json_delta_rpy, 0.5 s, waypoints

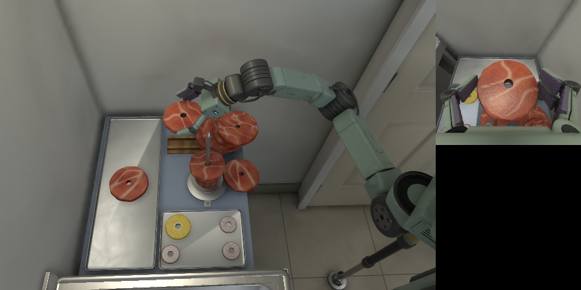R 821 204 346, 59 46 -66, 66 -75 7, 110. Base. Camera 388 591 1089, 33 -43 -84, -75 -66 4

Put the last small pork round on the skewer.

{"arm": {"position": {"x": -71.3, "y": -18.2, "z": -1.3}, "rotation": {"roll": 4.0, "pitch": -5.2, "yaw": 9.8}, "grip": 0.88}, "base": {"forward": -0.1, "left": -0.1, "turn_left": 0.0}}
